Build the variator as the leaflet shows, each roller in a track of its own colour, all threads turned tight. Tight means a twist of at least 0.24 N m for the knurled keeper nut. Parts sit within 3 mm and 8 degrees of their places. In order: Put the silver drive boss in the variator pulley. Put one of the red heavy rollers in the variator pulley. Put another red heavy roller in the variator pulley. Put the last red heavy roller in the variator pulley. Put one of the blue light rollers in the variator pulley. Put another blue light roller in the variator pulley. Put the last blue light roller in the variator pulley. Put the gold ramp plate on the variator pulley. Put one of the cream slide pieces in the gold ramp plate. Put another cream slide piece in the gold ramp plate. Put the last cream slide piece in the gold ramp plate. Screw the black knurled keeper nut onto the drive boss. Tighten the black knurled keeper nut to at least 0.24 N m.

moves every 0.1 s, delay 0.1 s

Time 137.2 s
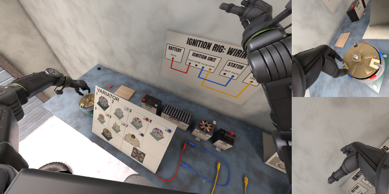C551 R561520347448483584585496552081t513490603i518589604m503590605r489590602l476588586e608584273 L404640369501600502414502449016t513481604i513441606m506463558r492466552l482467547e396567292

Lr500500502l500500501
Lr500500502
Lm500500501
Lr500500502l501500502
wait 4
L500499499
hold
hold
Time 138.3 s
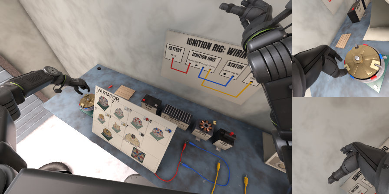C551 R561520347448483584585496552081t513490603i518589604m503590605r489590602l476588586e608584273 L404638369501600502414502449016t513481604i513441606m505464562r492466556l482467550e395566292

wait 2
Ri499500500m500494500r500499500
Ri497500500m500472495r500483501l501493503
Ri496500500m501453477r501456489l503469505
Ri496500500m502456463r502447464l506449489
Rm502475466r502463455l505454465
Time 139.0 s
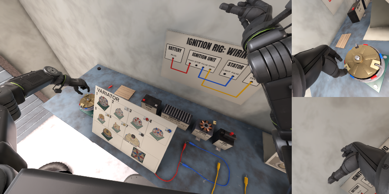C551 R561520347448483584585496552068t513490603i515589604m503551593r490558599l478568591e608584273 L404638369501600502414502449016t513481604i513441606m505464562r492466556l482467550e395566292

Rr501486467l504476460
Rm500498493r501499485l501496475
Rm500500495l500501491
Rr500501497l500501498e500499499 L501498498e502502500
R501494498l500500499e500494499 L501494498e502497500
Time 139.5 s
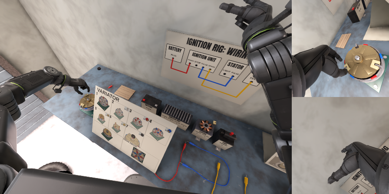C551 R561520347448483584585496552060t513489603i513588604m505537564r492534557l482533551e608584273 L404638369501600502414502449016t513481604i513441606m505464562r492466556l482467550e395566292

R501486498r500500499l500500499e500486499 L501485498e502489501
R501476498e499478501 L501476498e501479501
R501469498e499472503 L501468499e500473500
R501469498e498472503 L501468499e500472501
R501471498e499473502 L501470499e501473501
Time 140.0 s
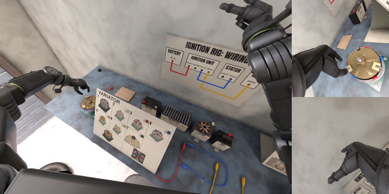C551 R561520347448483584585496552060t513489603i513588604m505537562r492534555l482533550e608582273 L404638369501600502414502449016t513481604i513441606m505464562r492466556l482467550e394565291

R501474499e499475501 L501473498e502475501
R501479499e500477497 L501478498e504478503
Re500485496 Le505485503
hold
L501497499
